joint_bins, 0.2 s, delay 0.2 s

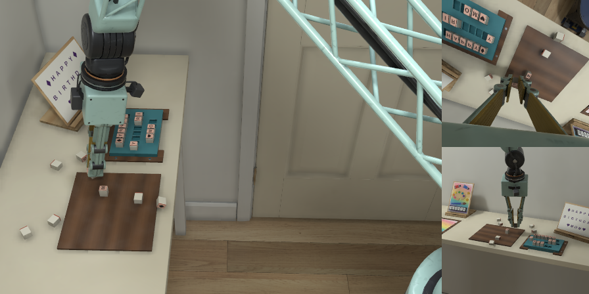R joints 41 55 100 29 21 -84, 696 -501 68, 19 6 -98, -29 96 0, 17. Torso joints 244. Base. Camera 406 424 1035, 1 -71 -70, -100 -2 1

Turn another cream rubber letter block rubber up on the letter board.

135 131 125 156 143 74 13 128 128 128 128
